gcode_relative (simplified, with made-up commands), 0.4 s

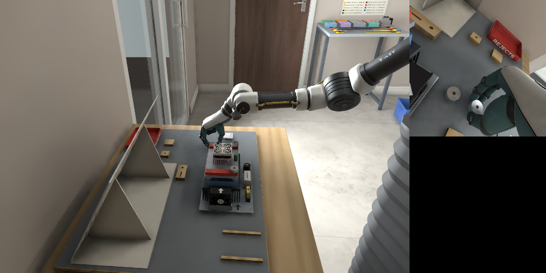R 506 -539 852, 0 0 -100, 96 -28 0, 15, tips 15 31 124, 24 60 125, 6 63 125, -10 43 56, -22 42 51. Base. Camera 703 396 1466, -15 -84 -52, -98 19 -2

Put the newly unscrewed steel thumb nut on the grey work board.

G91 G1 X-0.3 Y-0.6 Z-8.6 A0.0 B0.0 C0.0 S0.0
